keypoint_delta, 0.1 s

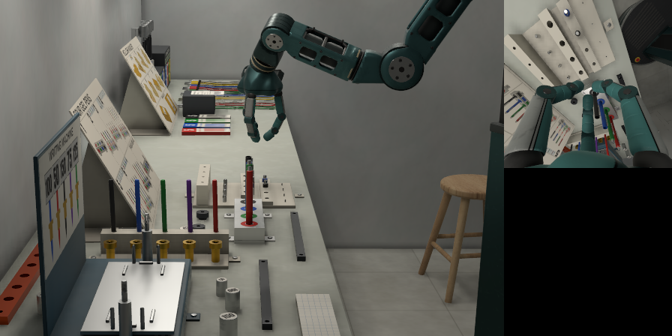R 21 401 1838, 0 100 -1, 53 -1 -85, 16, tips 0 -17 152, 14 8 152, -14 8 152. Base. Camera 564, 0 25 97, 100 -1 0

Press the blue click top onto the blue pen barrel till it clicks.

R505531546498500504502501497t500500500i500500500m500500500 B500500500
